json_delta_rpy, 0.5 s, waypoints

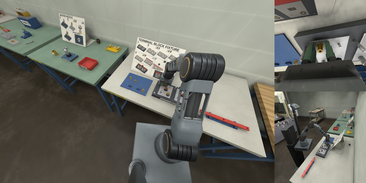R 516 -6 55, 0 0 -100, -34 -94 0, 30. Base. Camera 11 174 671, 55 6 -83, 10 -99 0

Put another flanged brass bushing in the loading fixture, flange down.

{"arm": {"position": {"x": -15.4, "y": 50.1, "z": 48.2}}}
